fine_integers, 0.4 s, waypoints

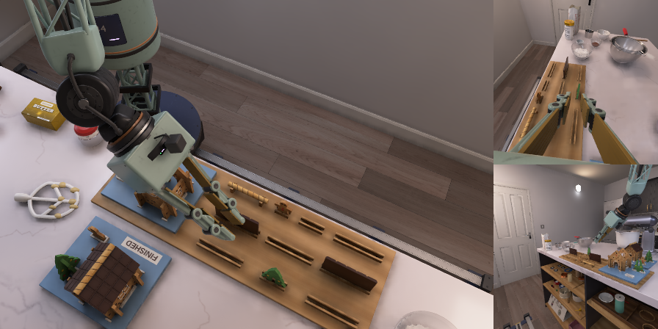R 907 399 173, 34 60 -72, 86 -51 -1, 26. Base. Camera 1246 427 892, -55 2 -84, 4 100 0
90742,39863,17296,-22627,-12859,-9039,2597,0,0,0

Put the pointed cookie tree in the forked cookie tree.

95189,45589,13276,-22599,-12769,-9296,2597,-2,-1,-1
